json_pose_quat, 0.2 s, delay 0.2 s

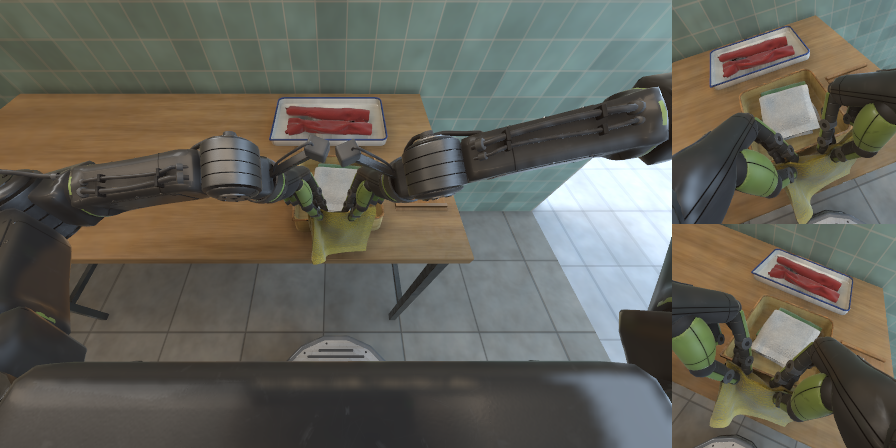R 382 -31 141, -15 36 -92, 99 2 -15, 2, tips 12 37 124, 25 51 126, 6 58 124, -10 43 56, -22 41 51. L 381 35 144, -15 -39 -91, -98 -2 17, 3, tips 16 -37 124, 26 -52 126, 6 -59 123, -10 -43 56, -22 -42 51. Base. Head 0 57. Camera 92 0 545, 54 0 -84, 0 -100 0
{"right": {"position": [0.382, -0.031, 0.141], "rotation": [0.186, -0.695, -0.691, -0.075], "gripper": 0.002, "thumb": [0.012, 0.037, 0.124], "index": [0.025, 0.051, 0.126], "middle": [0.006, 0.058, 0.124], "ring": [-0.010, 0.043, 0.056], "little": [-0.022, 0.041, 0.051]}, "left": {"position": [0.381, 0.035, 0.144], "rotation": [0.200, 0.709, -0.671, 0.083], "gripper": 0.003, "thumb": [0.016, -0.037, 0.124], "index": [0.026, -0.052, 0.126], "middle": [0.006, -0.059, 0.123], "ring": [-0.010, -0.043, 0.056], "little": [-0.022, -0.042, 0.051]}, "base": [0.000, 0.000, 0.000], "head": [-0.002, 0.999]}

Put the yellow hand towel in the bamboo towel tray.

{"right": {"position": [0.405, -0.032, 0.128], "rotation": [0.185, -0.694, -0.691, -0.075], "gripper": 0.000, "thumb": [0.017, 0.058, 0.116], "index": [0.020, 0.038, 0.121], "middle": [0.006, 0.051, 0.121], "ring": [-0.010, 0.044, 0.056], "little": [-0.021, 0.041, 0.051]}, "left": {"position": [0.405, 0.035, 0.130], "rotation": [0.199, 0.709, -0.671, 0.083], "gripper": 0.000, "thumb": [0.017, -0.057, 0.116], "index": [0.020, -0.041, 0.121], "middle": [0.006, -0.056, 0.122], "little": [-0.021, -0.041, 0.051]}}
